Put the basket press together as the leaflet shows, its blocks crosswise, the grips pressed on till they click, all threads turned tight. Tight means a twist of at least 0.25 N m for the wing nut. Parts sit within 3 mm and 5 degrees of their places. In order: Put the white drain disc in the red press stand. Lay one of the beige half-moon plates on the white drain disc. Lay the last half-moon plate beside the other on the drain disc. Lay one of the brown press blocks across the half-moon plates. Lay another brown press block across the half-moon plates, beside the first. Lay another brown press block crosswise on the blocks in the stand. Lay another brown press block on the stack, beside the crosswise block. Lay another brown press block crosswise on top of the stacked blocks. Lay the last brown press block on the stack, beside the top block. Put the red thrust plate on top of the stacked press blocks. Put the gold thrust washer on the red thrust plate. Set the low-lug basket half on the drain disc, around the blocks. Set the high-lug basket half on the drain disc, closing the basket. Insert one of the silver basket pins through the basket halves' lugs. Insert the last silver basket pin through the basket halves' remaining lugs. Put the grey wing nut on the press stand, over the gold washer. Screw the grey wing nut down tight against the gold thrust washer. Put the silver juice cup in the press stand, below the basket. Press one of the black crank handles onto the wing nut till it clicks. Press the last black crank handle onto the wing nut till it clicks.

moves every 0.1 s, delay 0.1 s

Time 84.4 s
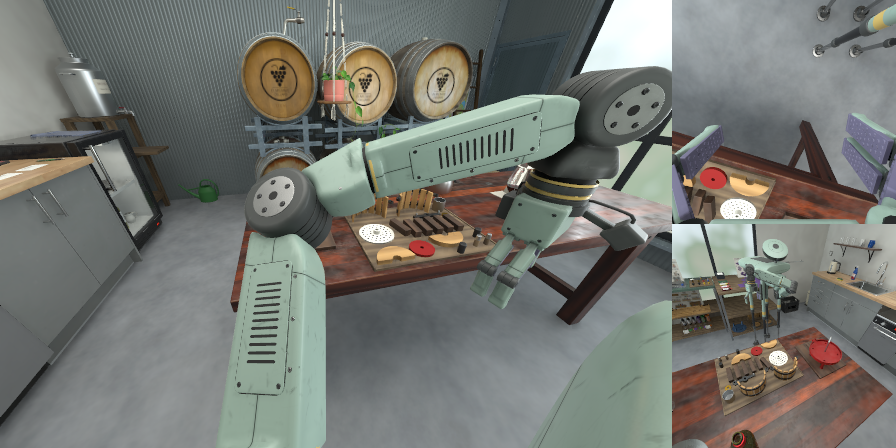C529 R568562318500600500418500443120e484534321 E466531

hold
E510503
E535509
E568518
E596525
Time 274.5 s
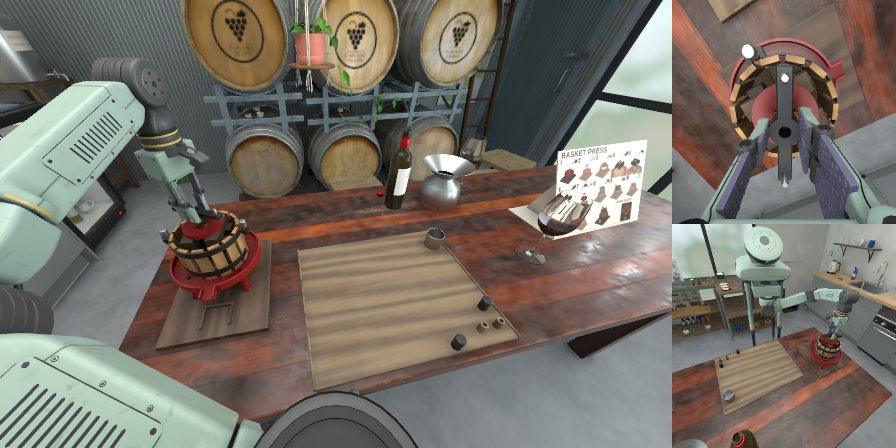C538 R419573355500600499464499407029e419544271 E500540

R502500500500545499500e502493497
R502498500500528499500
R502497500500510500500
R502497500500503500500
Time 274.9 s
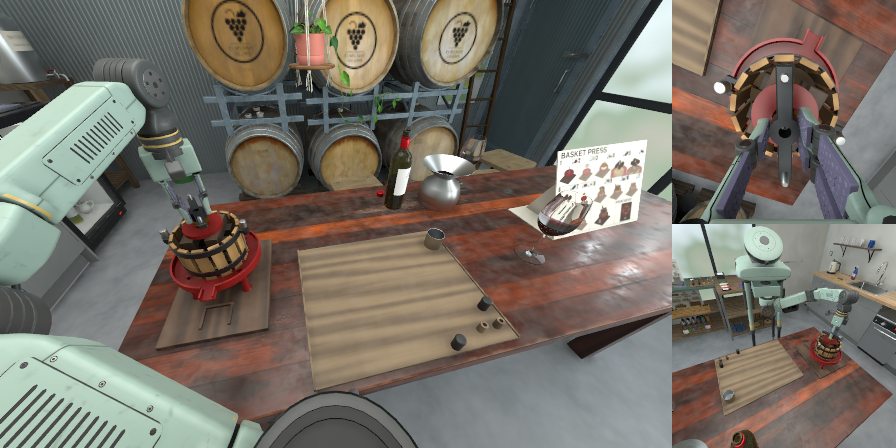C538 R419573355499600499419499442029e419543271 E500540

hold
hold
R500499500
hold
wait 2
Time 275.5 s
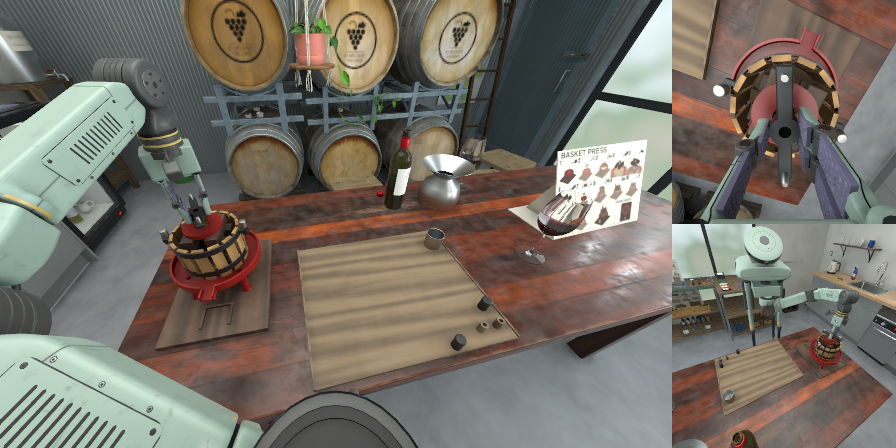C538 R419573355499600499417499444029e419544271 E500540

R501500500500500500512
hold
hold
hold
R499499500
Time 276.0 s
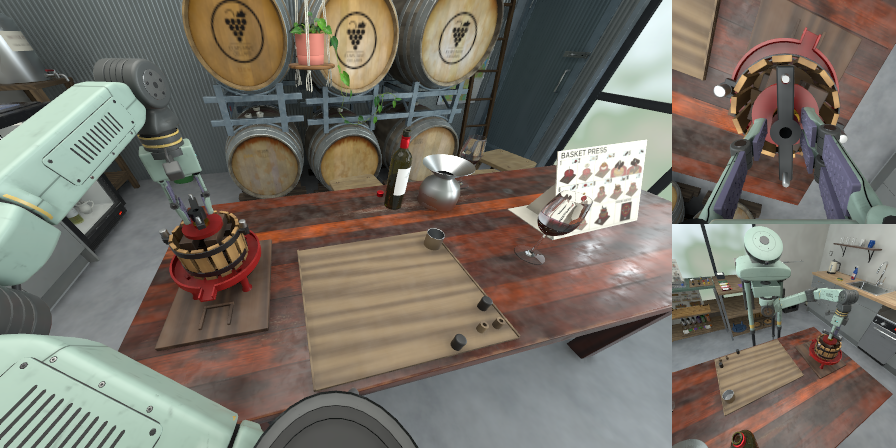C538 R419573355499600499417499444041e419544271 E500540

R499490499
R499479498500499500484
R494482494503495500500
R488492490507490500470
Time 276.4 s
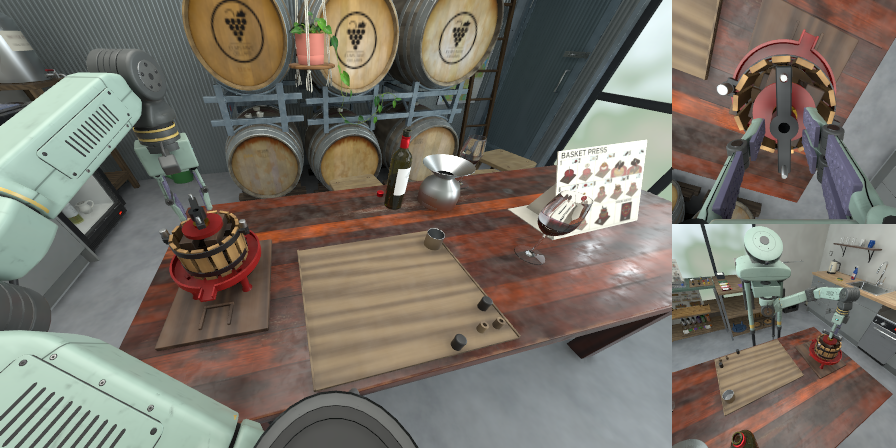C538 R419569355499600499417499444041e420541271 E500540

R483501487510488501500
R482502487510488501472
R484505488509489500500
R485508489508490500500
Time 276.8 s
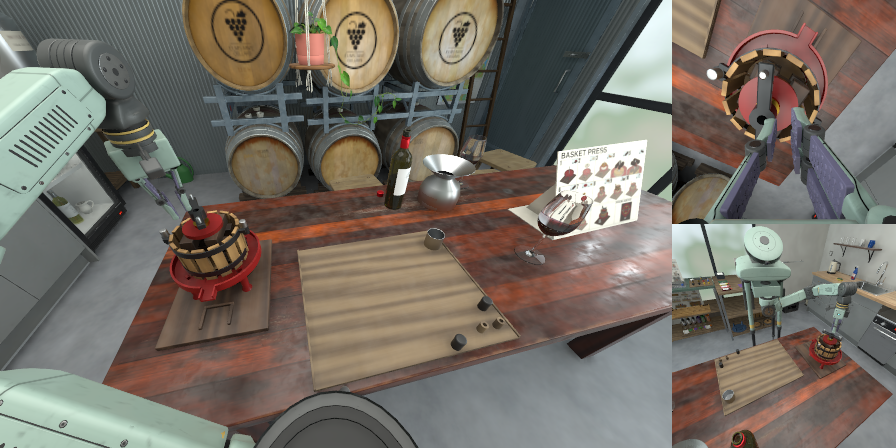C538 R413568350497599511427506432011e418543260 E500540

R490512493504494500500
R496516497
R500512500500499500500
hold
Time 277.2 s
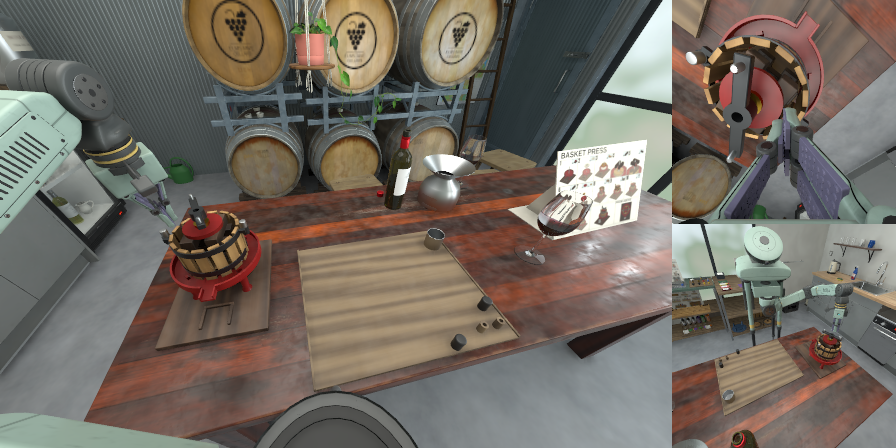C538 R408572347496598518434511426000e415547252 E500540

hold
R500500500
hold
R498501507500499500500
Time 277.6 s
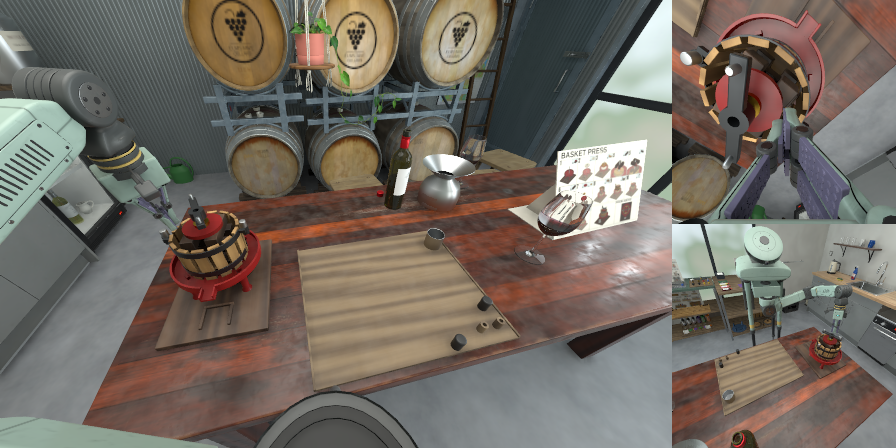C538 R408574347496598518435511425000e415547252 E500540

R494501523500496499500
R496501537501493498500
R506501541501491498500
R519500537501491499500
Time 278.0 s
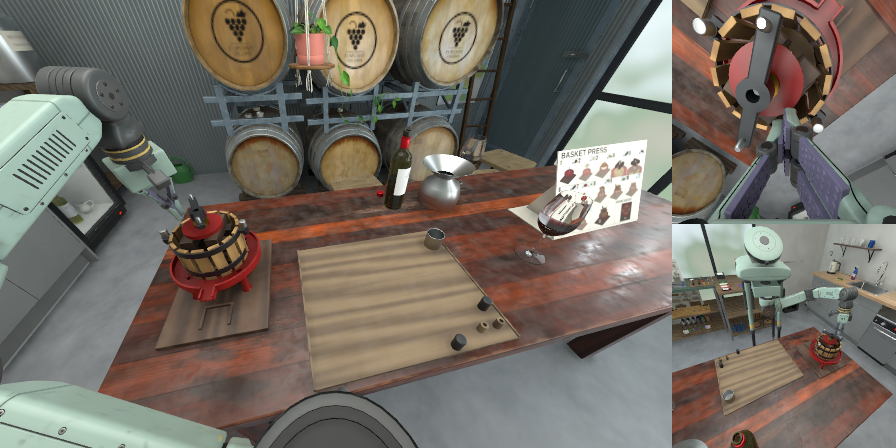C539 R407574357497598518440513421000e416547260 E500540

R532500528500491499500
R540500516501490499500
R543500500501490499500
R540500485501491498500
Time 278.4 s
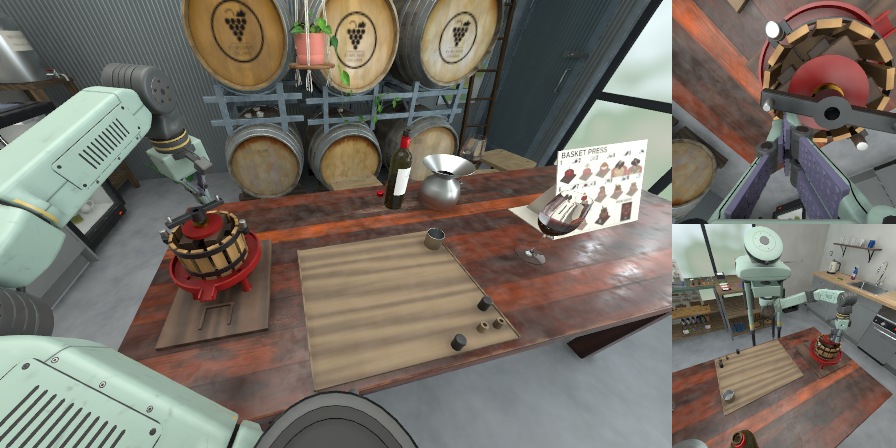C539 R421574367495598518452514413000e419545271 E500540

R531500472501491498500
R519500463500491498500
R505499458500491497500
R491500459500491497500
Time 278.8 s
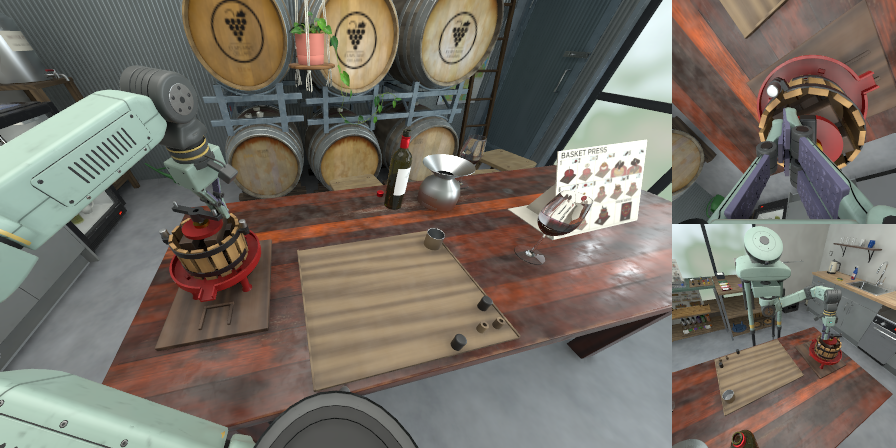C538 R432574355495598519465516408000e418543262 E500540

R476501463500491497500
R465500473500491498500
R459500488499491498500e499502486
R458500503499491498500e500500502
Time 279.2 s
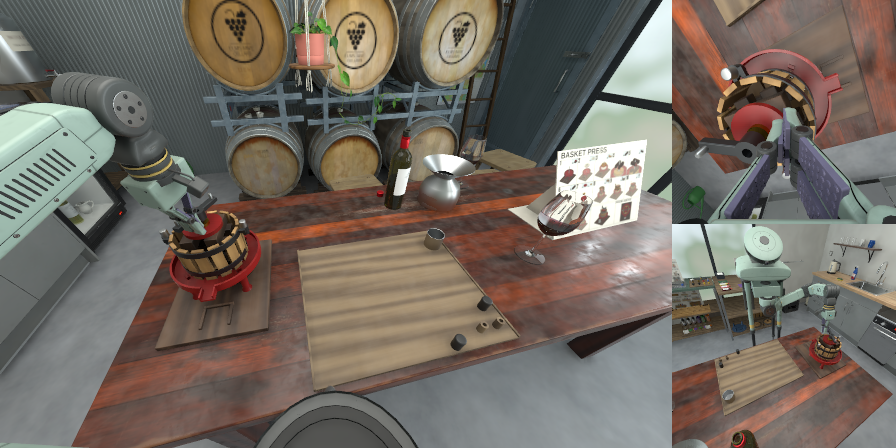C538 R422575342496598519478518404000e416545246 E500540

R461500517500491498500e500500517
R470500529500491499500e502498529
R483500539500491499500
R498501543501490499500
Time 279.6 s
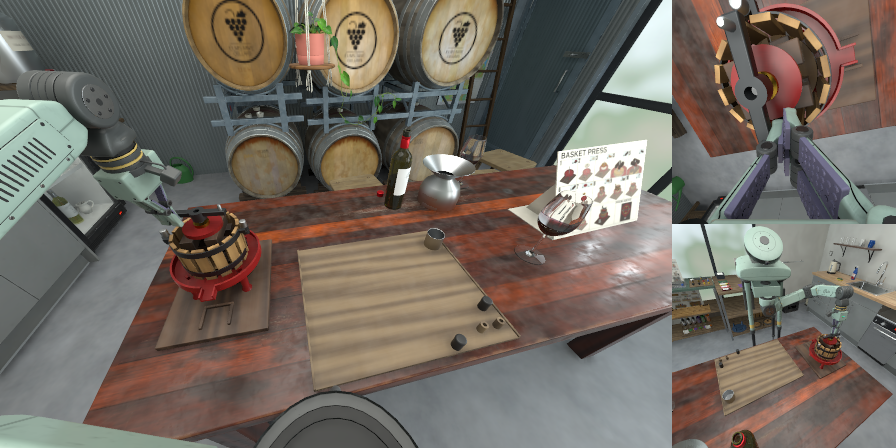C538 R407574350497598518491518402000e416545252 E500540

R513501541501490500500
R526500534501491500500
R537500523501491499500
R542500509501491498500
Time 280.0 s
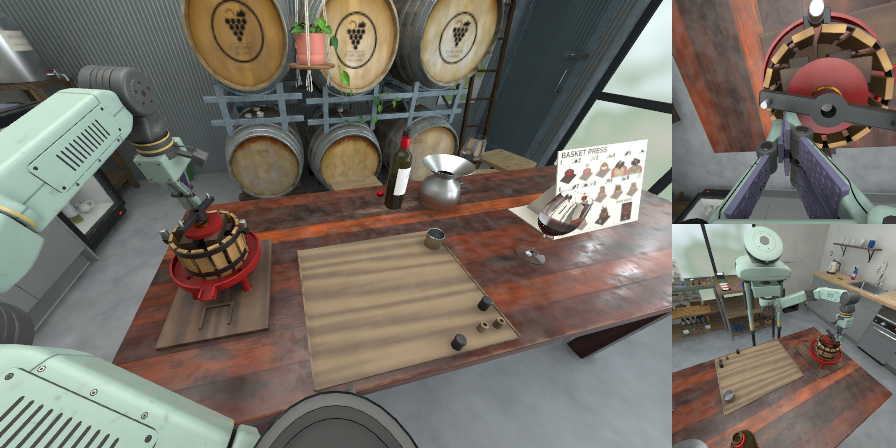C539 R414575366496598518505518402000e419543268 E500540

R541500493501491498500
R536500479501491498500
R527500468500491498500e492505475
R514500461500491498500e490511470
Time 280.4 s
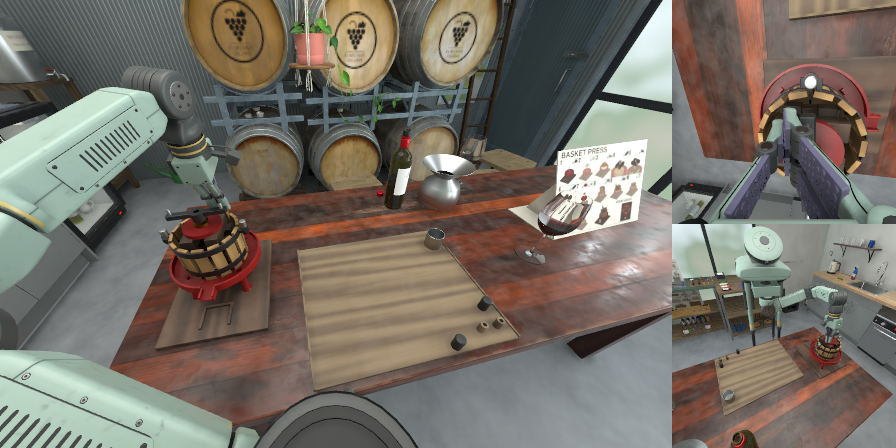C538 R430575362495598519519520404000e419540266 E500540

R499501458500491498500e491510463
R485500461500491498500
R472500467500491497500
R462501480499491497500
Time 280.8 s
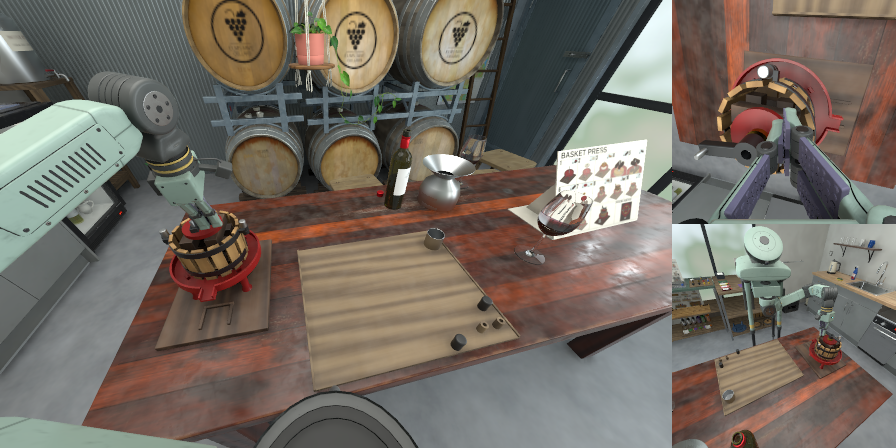C538 R428575345495598519532520407000e416544251 E500540

R458501495499491498500
R458501509500491498500
R465501523500491498500
R476501534500491499500
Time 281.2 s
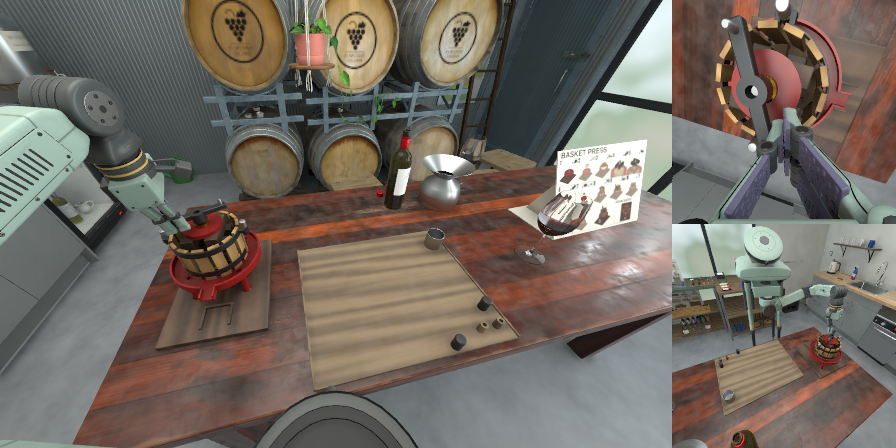C538 R411575345497598519545518412000e415546247 E500540

R489500542500491500500
R504500542501491499500
R519500539501490499500
R531500530501490499500
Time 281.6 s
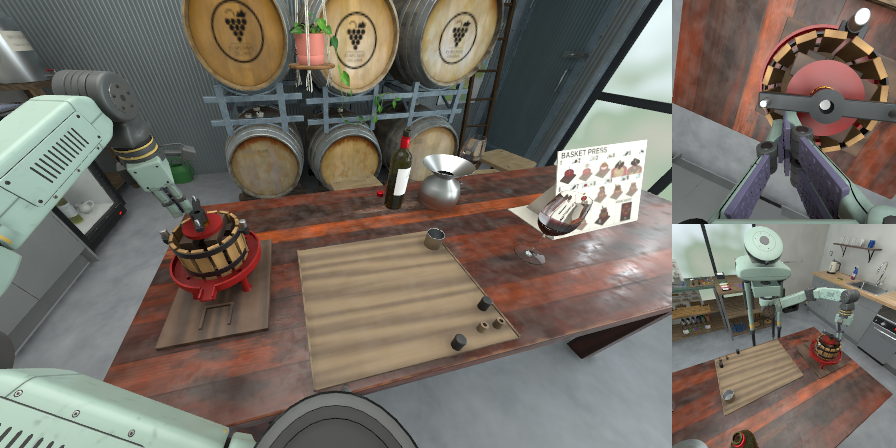C538 R408576361497598518557516419000e417545263 E500540

R540499517501491499500
R543500503501491499500
R540500487501491499500
R533500474501491498500
